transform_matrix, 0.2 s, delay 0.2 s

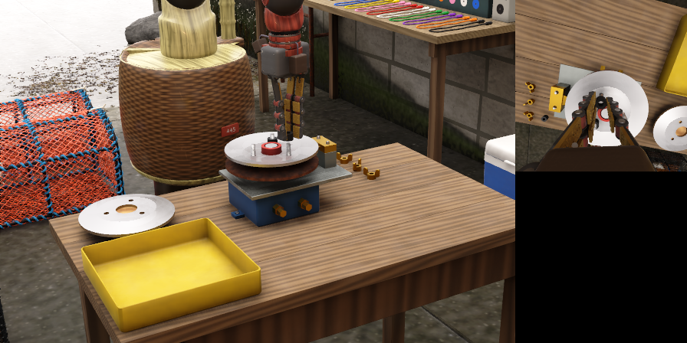R 685 -222 189, 0 0 -100, 1 -100 0, 19. Base. Camera 1846 -1271 727, -71 59 -37, 65 76 -4
matrix: 1.000 0.011 0.004 0.685 0.011 -1.000 0.001 -0.222 0.004 -0.001 -1.000 0.189; gripper: 0.019
base: 0.000 0.000 0.000

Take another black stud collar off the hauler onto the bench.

matrix: 1.000 0.012 0.004 0.685 0.012 -1.000 0.002 -0.213 0.004 -0.001 -1.000 0.201; gripper: 0.000
